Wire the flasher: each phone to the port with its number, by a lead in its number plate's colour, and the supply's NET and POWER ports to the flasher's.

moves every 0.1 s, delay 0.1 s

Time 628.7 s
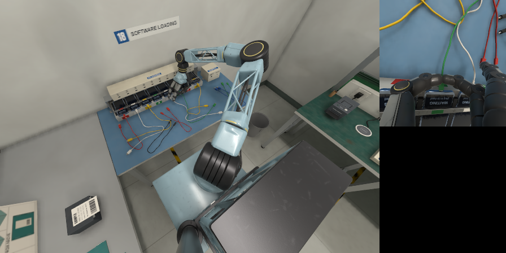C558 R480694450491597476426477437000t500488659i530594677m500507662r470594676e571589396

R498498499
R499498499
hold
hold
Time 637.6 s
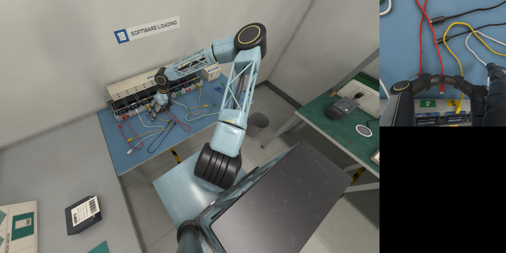C558 R449694406485598487426481435000t500488658i530607670m500507661r470606670e560573394

Rt500505497i500498501m500491495r500499501
R504499504i500496502r500497502e505503500
R513495510500501499500i500496502m500490495r500496502e510502497
R524491518500502498500t500506497i500495503m500489494r500495503e517498492
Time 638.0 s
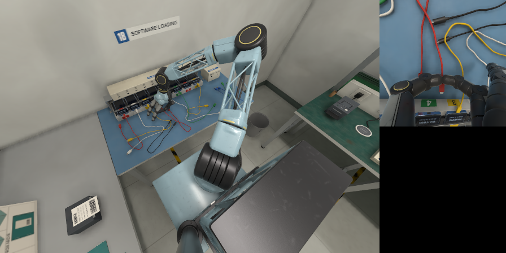C558 R450694407486598487426481435000t500488658i530605671m500507661r470606671e561573394

R533488525500502497500t500507496i500495503m500489493r500495503e521495489
R539489530499503496500i500494503m500488493r500495503e523494488
R541491532499503496500t500508495m500487492r500496502e520496489
R541494531499504495500i500498501e517498491
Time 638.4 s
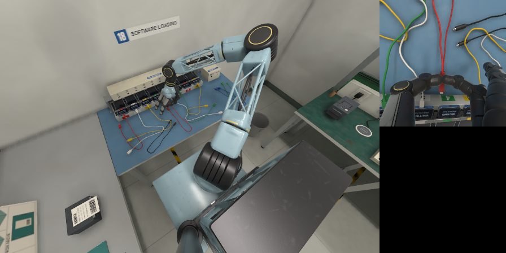C558 R464690418489599487423483438000t500488658i530600674m500507661r470600674e569572390

R542496531499504495500t500509495i500501500m500486491r500500499e514500493
R542499532499504494500t500509494i500503499m500485490r500502499e510500495
R542502532500504494500i500503498r500504498e509501496
R541503531500503495500t500510494i500503498m500484490r500504498e508503497
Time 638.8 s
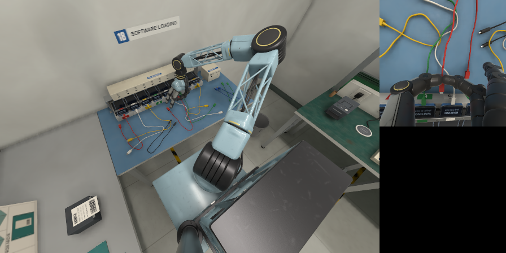C558 R482688431495599486419488443000t500488658i530600674m500507661r470600674e576572387

R541504531499503495500m500483489e508505498
R540507533499503495500t500511493m500482488e506509501
R535509536500502496500e503512504
R524509535t500512492i500499501m500481487r500499501
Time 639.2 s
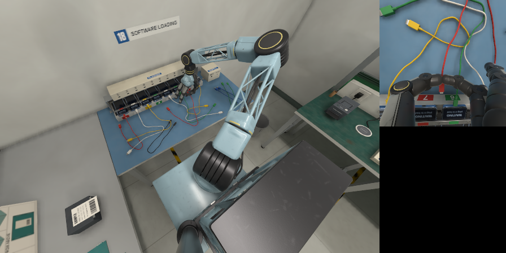C558 R499691444500599484416492446000t500488658i530603672m500507661r470603672e580575386

R507507531
R496504522501501499500t500513492i500498501m500480486r500498501
R495502510t500513491i500497501m500479485r500497501
Rt500514491i500496502m500478485r500496502
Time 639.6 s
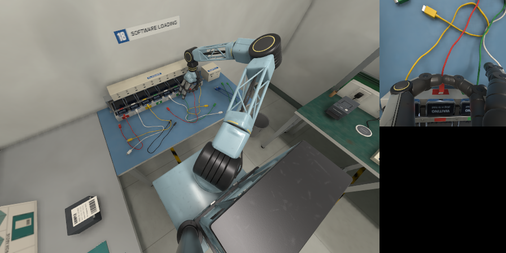C558 R502693455501599484415493447000t500488658i530601673m500507661r470601673e577580390

R500499500t500512492i500496502m500480486r500495502
hold
Rt500510493i500499500m500483489r500498501
Rt500508495i500504498m500487492r500503499
